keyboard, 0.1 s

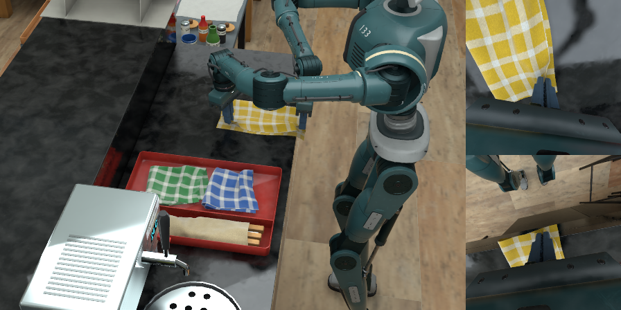R 226 1335 1617, -1 100 -1, -15 -1 -99, 3. L 2 1336 1643, 10 99 -2, -58 4 -82, 3. Base. Camera 1359, 1 67 74, 100 -1 0

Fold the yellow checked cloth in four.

R> d1 f2 L> f4
